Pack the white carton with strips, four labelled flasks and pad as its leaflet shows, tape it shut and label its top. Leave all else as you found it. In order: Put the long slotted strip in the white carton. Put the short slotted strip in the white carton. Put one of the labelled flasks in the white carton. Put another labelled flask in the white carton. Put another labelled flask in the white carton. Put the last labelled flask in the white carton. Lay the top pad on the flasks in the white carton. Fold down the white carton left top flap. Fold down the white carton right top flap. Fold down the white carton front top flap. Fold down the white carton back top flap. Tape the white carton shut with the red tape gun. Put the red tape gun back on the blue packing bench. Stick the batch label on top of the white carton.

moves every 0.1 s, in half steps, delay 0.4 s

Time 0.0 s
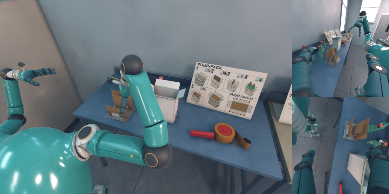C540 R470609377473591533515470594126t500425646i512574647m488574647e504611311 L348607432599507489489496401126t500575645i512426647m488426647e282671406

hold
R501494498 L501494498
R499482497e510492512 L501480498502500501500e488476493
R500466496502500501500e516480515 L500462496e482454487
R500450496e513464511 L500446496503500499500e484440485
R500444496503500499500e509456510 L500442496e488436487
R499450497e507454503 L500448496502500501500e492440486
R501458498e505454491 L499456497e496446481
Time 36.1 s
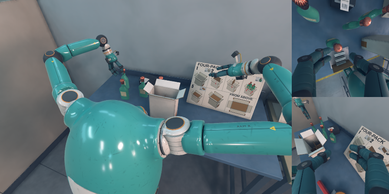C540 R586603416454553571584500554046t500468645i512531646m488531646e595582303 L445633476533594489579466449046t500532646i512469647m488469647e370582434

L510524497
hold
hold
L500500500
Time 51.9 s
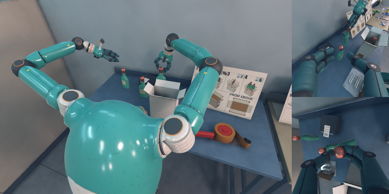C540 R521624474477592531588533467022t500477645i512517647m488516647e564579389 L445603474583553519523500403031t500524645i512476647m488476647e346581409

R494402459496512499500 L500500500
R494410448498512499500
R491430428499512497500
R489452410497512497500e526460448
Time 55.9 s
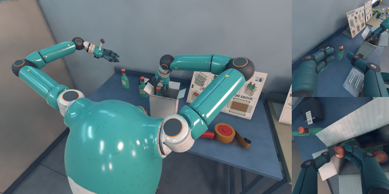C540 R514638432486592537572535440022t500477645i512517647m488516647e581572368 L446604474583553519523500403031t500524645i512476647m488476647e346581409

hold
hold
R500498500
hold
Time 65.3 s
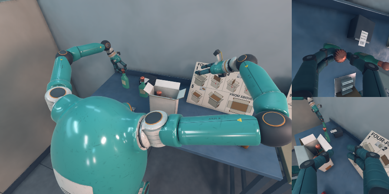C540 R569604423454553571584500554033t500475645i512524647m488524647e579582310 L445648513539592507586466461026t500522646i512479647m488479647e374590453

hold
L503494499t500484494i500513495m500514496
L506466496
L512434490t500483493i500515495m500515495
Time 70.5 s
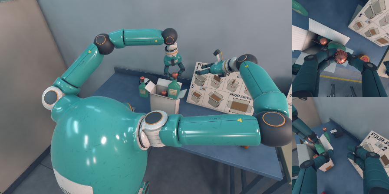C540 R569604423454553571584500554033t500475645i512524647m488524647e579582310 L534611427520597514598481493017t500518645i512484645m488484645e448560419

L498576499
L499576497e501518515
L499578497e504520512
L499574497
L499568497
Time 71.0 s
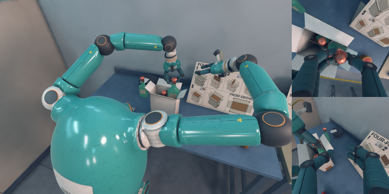C540 R569604423454553571584500554033t500475645i512524647m488524647e579582310 L534621427520597514598481493016t500518645i512484645m488484645e448562422

L501552498
L501534498
L501514498
hold
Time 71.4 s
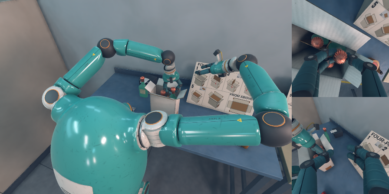C540 R569604423454553571584500554033t500475645i512524647m488524647e579582310 L533638427520597514598481493016t500518645i512484645m488484645e449567424

hold
Lt500481491
hold
Rt500496500i500504500m500504500 Lt500486494i500511497m500509497
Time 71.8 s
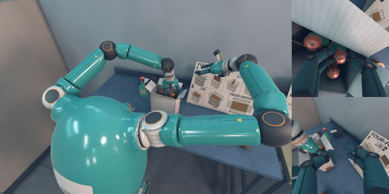C540 R569604423454553571584500554033t500475645i512524647m488524647e579582310 L533646427520597514598481493016t500517645i512484645m488484645e450570426

Rt500493500i500507500m500507500 Lt500495498i500504499m500503499
Lt500501500i500499500m500499500
Lt500502500i500498500m500498500
Lt500503500i500497500m500497500
Lt500504500i500497500m500496500
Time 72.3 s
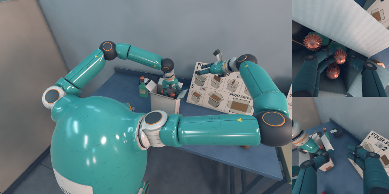C540 R569604423454553571584500554034t500474645i512525647m488525647e579582310 L533646427520597514598481493016t500517645i512483645m488484645e450571426

hold
L501500498
Lt500503500m500497501
Lt500503500i500501500m500497501
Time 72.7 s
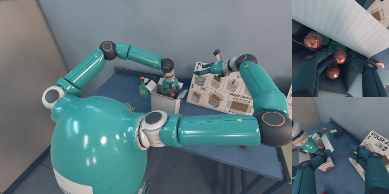C540 R569604423454553571584500554046t500468645i512531647m488531647e579582310 L533646427521597514598480493020t500519645i512481646m488483645e450571426

Lt500504500m500496501
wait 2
Lm500495501
Lt500503500
hold
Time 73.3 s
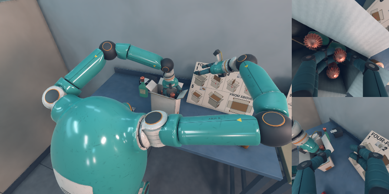C540 R569604423454553571584500554046t500468645i512531647m488531647e579582310 L533646427521597514598480493024t500521645i512479646m488481645e450570426

L499498497
L495480496t500503501m500495502
L492456493m500495501
L493430495m500501500
R495500502498500499500 L489416500500502500500
R474508518491504501500 L468424516501508492500t500499500i500499500
R446516535482510502500 L442442529500518483500m500501500
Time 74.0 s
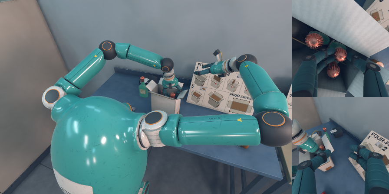C540 R569604423454553571584500554046t500468645i512531647m488531647e579582310 L533645426521597514598480493029t500524645i512479646m488477646e449569426

R425522551473514503500 L417460543500526477500i500498501e377468560
R414524557471516502500 L407474548501528475500m500499501
R411526558469516503500 L402480548505530476500
R414526557469516503500 L405482547507530477500
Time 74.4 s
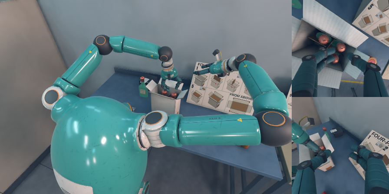C540 R568605424455555570585502553046t500468645i512531647m488531647e579582311 L530629426523596514597478490029t500525646i512479646m488478646e443562426

R417526556469516503500e490482605 L405480547510528478500
R417528556471518504500 L405482547512528481500
R414526557471518504500 L404480549513528482500e367532505
R414528557469516503500 L405482547515526484500
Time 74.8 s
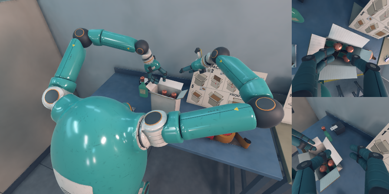C540 R551610436460568562590514542046t500468645i512531647m488531647e582581327 L511622436542590508588462471030t500524646i512477647m488477647e414558440

R416528558469516503500 L405482547518526486500
R416528558469516503500 L405482547521526484500
R414528557471516504500e426486609 L405482547525526486500
R414528557471516504500e418492602 L406482545526524488500
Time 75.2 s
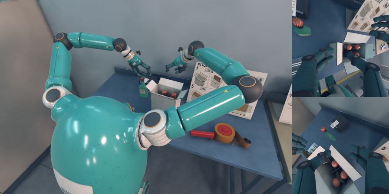C540 R533617449465579550593525527046t500468645i512531647m488531647e578578351 L491618447558582505572452450030t500524645i512477647m488477647e384564445

R416528558471516502500 L408480544528522489500
R416530558470516501500 L408482546530522488500
R424526552473514503500 L408482546534522489500
R437520542480512503500 L406482545538522491500
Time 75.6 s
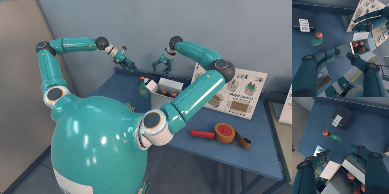C540 R515623462467588534594532509046t500468645i512531647m488531647e566575375 L471614457568573505555454431030t500524645i512477647m488477647e359573441

R465512523489508502500 L406482543540520492500
R488504508 L408480544540518492500
L419482538539516493500
L431486534534512494500
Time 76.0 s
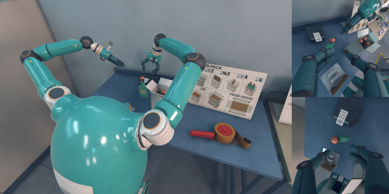C540 R498629474468593517594534491046t500468645i512531647m488531647e546577396 L451609468575565509539467414030t500524645i512477647m488477647e341579430

L457492522523508496500
hold
hold
hold
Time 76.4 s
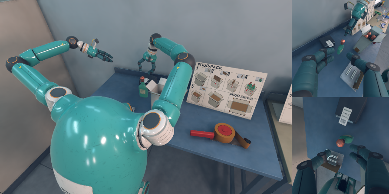C540 R493630477467594514593535486046t500468645i512531647m488531647e539579400 L432605477581556517526491404030t500524645i512477647m488477647e330581418

hold
hold
R492522503500494500500
R486546508500490500500
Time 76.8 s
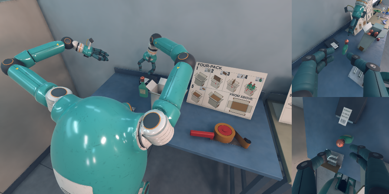C540 R493630477467593514593535486046t500468645i512531647m488531647e540579400 L427604480583553519523500403030t500524645i512477647m488477647e328582415

R481560510500490500500
R479558509500490500500
R482554508
R485542505
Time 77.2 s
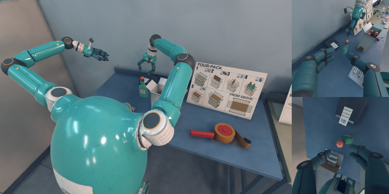C540 R492634478467593513593535489046t500468645i512531647m488531647e539580401 L427604480583553519523500403030t500524645i512477647m488477647e328582415

R490524503
hold
hold
hold
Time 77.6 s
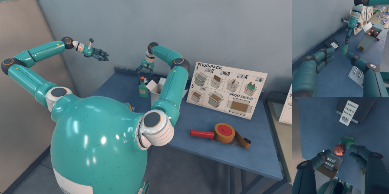C540 R488645480466594511594534493046t500468645i512531647m488531647e536588405 L427604480583553519523500403030t500524645i512477647m488477647e329582415

Rt500505500i500494500m500494500
hold
Rt500505500i500494500
Rt500505500i500494500m500494500
Rt500505500i500494500m500494500
Rt500505500i500494500m500494500
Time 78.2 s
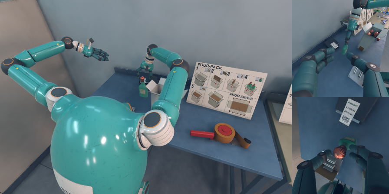C540 R488647480466594511594534493042t500470645i512529647m488529647e536589405 L427604480583553519523500403030t500524645i512477647m488477647e329582415

Rt500499500i500494500m500494500
Rt500498500i500494500m500494500
Rt500498500i500494500m500494500
Ri500494500m500494500
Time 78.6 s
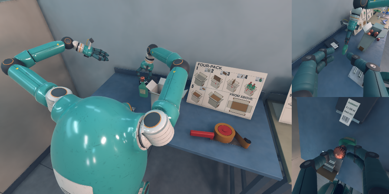C540 R488647480466594511594534493030t500475646i512522647m488522647e536589405 L427604480583553519523500403030t500524645i512477647m488477647e329582415

Ri500493500m500494500
Ri500498499m500499499
Rt500511497i500493497m500494497
R500500500t500519494i500488494m500489495
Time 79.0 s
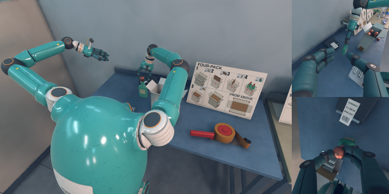C540 R488647480466594511594534493026t500473646i512516647m488516647e536589405 L427604480583553519523500403030t500524645i512477647m488477647e329582415

Rt500524491i500483492m500484493
hold
R501482498m500483493
R504452495
R506418489500502500500
R509400482500504500500
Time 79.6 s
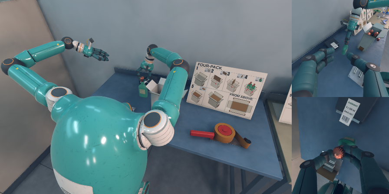C540 R488647480466594511594534493022t500475645i512514647m488514647e536589405 L427604480583553519523500403030t500524645i512477647m488477647e329582415

R513394477500506500500e506438479
R513394477500506500500
R513394477498506499500
R513398477498506499500
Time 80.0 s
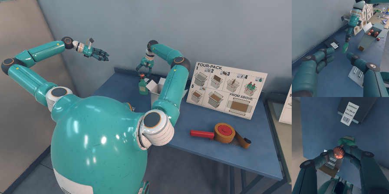C540 R488638479466594511594534493022t500475645i512514647m488514647e536585404 L427604480583553519523500403030t500524645i512477647m488477647e329582415

R516398474500506500500
R518400468500506500500
R523402462498506499500
R526408454498506499500
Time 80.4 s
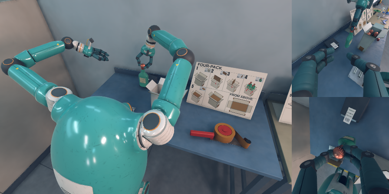C540 R491616474467594512593534489022t500475645i512514647m488514647e537572399 L427604480583553519523500403030t500524645i512477647m488477647e329582415

R533420442500506500500
R542438428500506500500e546460441
R550458419
R552478413498504499500
